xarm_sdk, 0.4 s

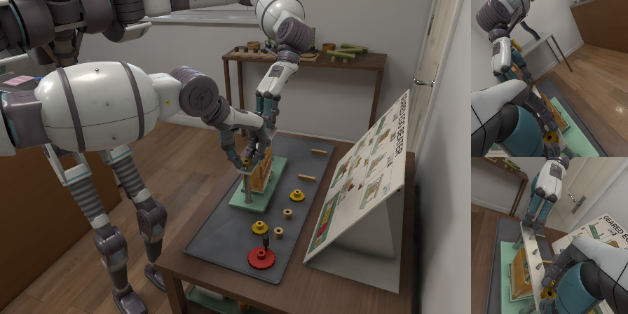R 636 99 156, 1 4 -100, 26 96 4, 17, tips 22 40 152, 33 77 154, 9 78 153. L 560 298 156, 2 -5 -100, -21 98 -5, 17, tips 22 -37 153, 33 -75 154, 8 -74 154. Base. Camera 1102 -403 605, -59 60 -54, 74 67 -6
right.set_servo_cartesian([635.6, 99.5, 156.1, 177.9, -0.1, 164.6])
right.set_gripper_position(121)
right.move_thumb(21.9, 40.3, 152.5)
right.move_index(33.5, 77.4, 154.2)
right.move_middle(8.9, 77.7, 153.3)
left.set_servo_cartesian([560.3, 298.3, 156.5, -176.9, 0.5, -167.8])
left.set_gripper_position(119)
left.move_thumb(22.1, -37.4, 152.5)
left.move_index(33.0, -74.9, 154.2)
left.move_middle(8.1, -74.0, 154.1)
base.move(0.0, 0.0, 0.0)

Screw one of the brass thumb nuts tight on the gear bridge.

right.set_servo_cartesian([636.4, 101.8, 154.0, 177.5, 0.1, 136.0])
right.set_gripper_position(14)
right.move_thumb(21.7, 56.7, 147.2)
right.move_index(32.2, 70.9, 152.1)
right.move_middle(8.9, 73.8, 152.2)
left.set_servo_cartesian([560.9, 298.4, 155.9, -176.9, 0.1, -196.6])
left.set_gripper_position(12)
left.move_thumb(20.6, -51.7, 148.5)
left.move_index(32.8, -69.1, 152.0)
left.move_middle(8.1, -66.3, 150.9)
base.move(0.0, 0.1, 0.0)
